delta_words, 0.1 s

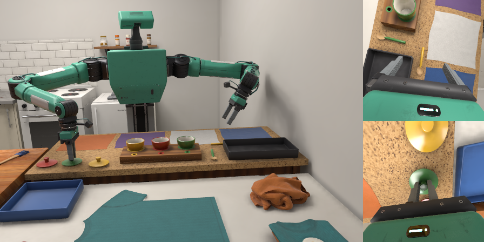R -485 468 1277, 0 100 -1, 5 -1 -100, 21. L 208 373 1475, -50 86 -3, -5 1 100, 110. Base. Camera 503, -1 25 97, 100 3 0

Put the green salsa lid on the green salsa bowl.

R right 0 close 5 L right 0 B500500500
